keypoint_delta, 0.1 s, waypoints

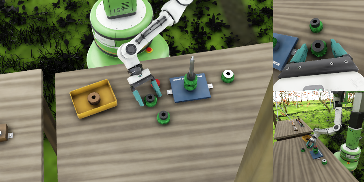R -35 1495 965, 42 57 -70, -86 0 -51, 80. Base. Camera 1522, -5 83 56, 100 6 0

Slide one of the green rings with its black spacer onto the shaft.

R501505499500500499500500499 B501500500
